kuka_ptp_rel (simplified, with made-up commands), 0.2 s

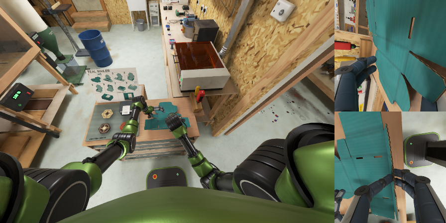R joints -29 -8 117 -21 -74 -150, 440 -70 990, 1 0 -100, -100 4 -1, 0, tips 0 -2 142, 12 12 145, -12 13 145. L joints -7 27 55 19 -85 -81, 603 6 927, -1 -85 -53, -14 52 -84, 60, tips 0 39 146, 12 -38 146, -12 -38 147. Torso joints 770. Base. Camera 103 -6 1761, 52 -5 -85, -9 -100 0

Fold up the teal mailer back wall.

R: PTP_REL {A1 -2.66, A2 -4.08, A3 -3.33, A4 -7.47, A5 10.18, A6 8.20}
R: SET_thumb({thumb_x 0.0, thumb_y -1.0, thumb_z 1.0})
R: SET_index({index_x 0.0, index_y -1.0, index_z -0.3})
R: SET_middle({middle_x 0.0, middle_y -0.9, middle_z -0.9})
L: PTP_REL {A1 -0.02, A2 0.09, A3 -0.18, A4 -0.01, A5 0.07, A6 -0.01}
